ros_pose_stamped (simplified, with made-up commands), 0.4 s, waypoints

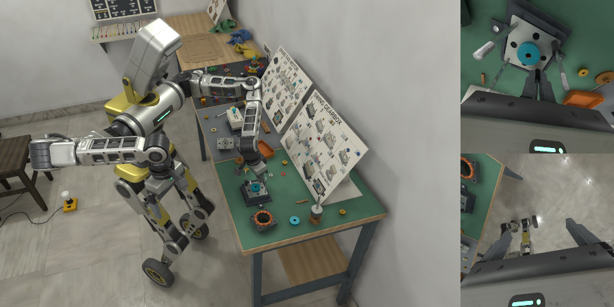R 380 -309 293, 0 0 -100, 0 -100 0, 110. L 480 97 61, 14 22 -97, -84 54 0, 10. Base. Camera 890 -758 1055, -40 63 -67, 86 50 -5
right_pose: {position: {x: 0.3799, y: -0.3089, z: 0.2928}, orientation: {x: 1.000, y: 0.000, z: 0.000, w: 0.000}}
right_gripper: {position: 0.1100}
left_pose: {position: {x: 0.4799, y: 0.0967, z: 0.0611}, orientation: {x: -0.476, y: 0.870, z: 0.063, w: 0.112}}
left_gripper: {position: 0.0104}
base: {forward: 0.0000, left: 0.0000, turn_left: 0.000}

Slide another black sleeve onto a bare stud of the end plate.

right_pose: {position: {x: 0.3798, y: -0.3089, z: 0.2928}, orientation: {x: 1.000, y: 0.000, z: 0.000, w: 0.000}}
left_pose: {position: {x: 0.4798, y: 0.0968, z: 0.0610}, orientation: {x: -0.476, y: 0.870, z: 0.063, w: 0.112}}
left_gripper: {position: 0.0254}
base: {forward: 0.0000, left: -0.0001, turn_left: 0.000}
